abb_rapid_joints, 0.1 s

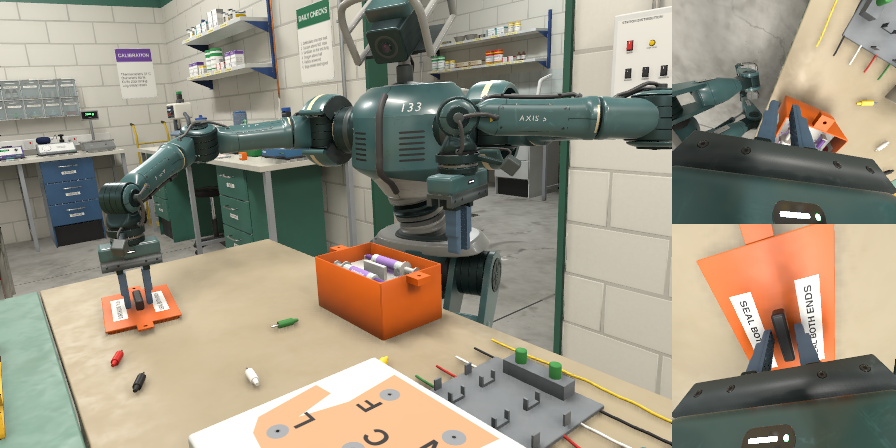R joints 91 41 -109 64 -81 74 -41, 573 -333 22, 0 0 -100, 88 -48 0, 30. L joints 94 68 -87 132 96 -94 -36, 333 250 138, 0 0 -100, 99 -17 0, 17. Torso joints 386. Base. Camera 1104 567 383, -78 -58 -24, -58 81 -7
T_ROB_R: MoveAbsJ [91.1,41.1,-108.8,63.6,-80.9,74.4,-40.6], vmax, fine, tool0;
T_ROB_R: g_MoveTo 29.7;
T_ROB_L: MoveAbsJ [94.1,68.1,-86.8,131.6,95.9,-94.5,-35.9], vmax, fine, tool0;
T_ROB_L: g_MoveTo 17.2;
Set_torso [385.8];
Set_base [0.0,0.0,0.0];

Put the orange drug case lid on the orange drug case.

T_ROB_R: MoveAbsJ [91.2,41.1,-108.8,63.6,-80.8,74.5,-40.6], vmax, fine, tool0;
T_ROB_R: g_MoveTo 0.0;
Set_base [0.0,-0.3,0.0];
